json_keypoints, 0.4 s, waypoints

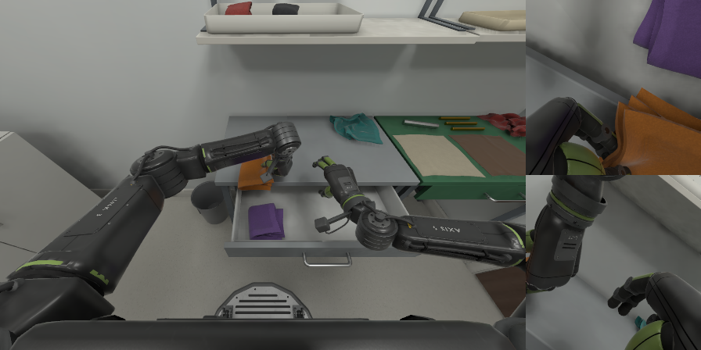R 446 -181 850, 64 12 -76, 75 13 65, 71, tips 15 3 124, 24 90 125, 7 90 125, -10 40 66, -22 39 60. L 533 -15 809, 56 55 -61, 8 70 71, 2, tips 16 -35 126, 25 -52 126, 7 -54 126, -10 -43 56, -22 -42 51. Base. Head 0 50. Camera 99 -2 1280, 64 0 -77, 0 -100 0
{"right": {"points": [369.0, -195.3, 941.3, 411.6, -187.0, 820.4, 479.9, -174.8, 879.8], "thumb": [15.0, 3.3, 124.3], "index": [24.0, 89.6, 124.9], "middle": [6.7, 89.8, 125.1], "ring": [-9.8, 40.1, 66.1], "little": [-21.6, 38.7, 59.5]}, "left": {"points": [465.5, -81.7, 882.5, 533.9, -7.5, 816.7, 532.1, -23.2, 801.0], "thumb": [15.9, -35.5, 125.7], "index": [24.8, -51.7, 126.1], "middle": [6.5, -53.7, 125.8], "ring": [-10.4, -42.9, 55.8], "little": [-21.9, -41.7, 50.9]}, "base": [0.0, 0.0, 0.000], "head": [0.000, 0.870]}

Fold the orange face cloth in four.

{"right": {"points": [369.3, -194.3, 941.4, 411.8, -186.2, 820.5, 480.2, -174.0, 880.0], "thumb": [15.1, 2.8, 124.3], "index": [23.9, 89.8, 124.9], "middle": [6.6, 90.0, 125.1], "ring": [-9.9, 40.2, 65.7], "little": [-21.4, 38.6, 59.5]}, "left": {"points": [464.9, -81.1, 877.6, 533.1, -7.1, 811.6, 531.7, -21.2, 797.4], "thumb": [17.1, -55.6, 117.9], "index": [21.5, -41.7, 122.1], "middle": [5.6, -44.6, 121.2], "ring": [-10.6, -42.5, 55.8], "little": [-21.2, -40.7, 51.6]}, "base": [0.0, -0.1, 0.000], "head": [0.000, 0.866]}
